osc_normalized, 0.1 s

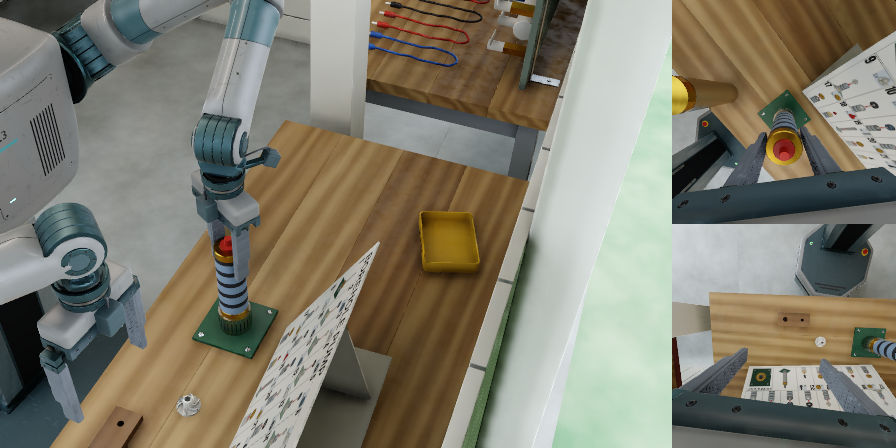R 541 -313 266, 0 0 -100, 0 100 0, 128. L 521 22 175, 0 0 -100, 92 -40 0, 58. Base. Camera 1119 -796 1221, -32 65 -69, 89 46 2

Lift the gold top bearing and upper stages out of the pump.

[0.000, 0.000, 0.000, 0.000, 0.000, 0.000, -1.00, -0.001, -0.001, 0.004, 0.000, 0.000, 0.000, 0.35, 0.000, 0.000, 0.000]
